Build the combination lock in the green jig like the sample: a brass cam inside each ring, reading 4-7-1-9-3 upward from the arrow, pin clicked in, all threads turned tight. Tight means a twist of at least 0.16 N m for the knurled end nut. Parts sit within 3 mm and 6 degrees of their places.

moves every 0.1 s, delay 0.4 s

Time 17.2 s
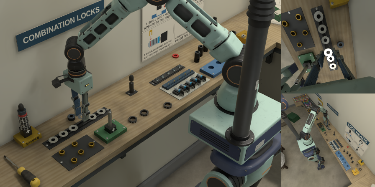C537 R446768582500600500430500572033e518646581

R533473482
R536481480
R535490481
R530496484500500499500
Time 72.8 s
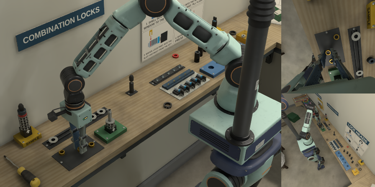C537 R448773543500600500431500572020e513647563

R529473534
R534483539
R535492539
R530498534501500499500
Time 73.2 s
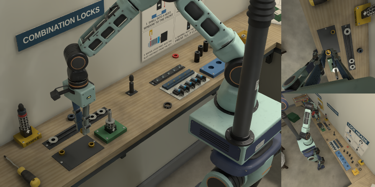C537 R454755549499600500431500572020e525635567

R525500528
R515502518
R508504509
R503505504
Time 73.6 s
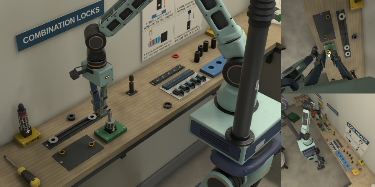C537 R468750565499600499431500572020e539626572

hold
hold
hold
R500503500
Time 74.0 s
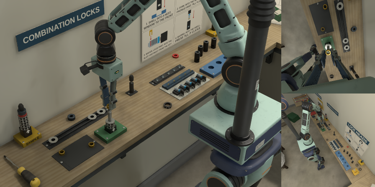C537 R473751571500600500431500572020e542625573

R500507500
R500508500
R500508499
R500510499
R500515500
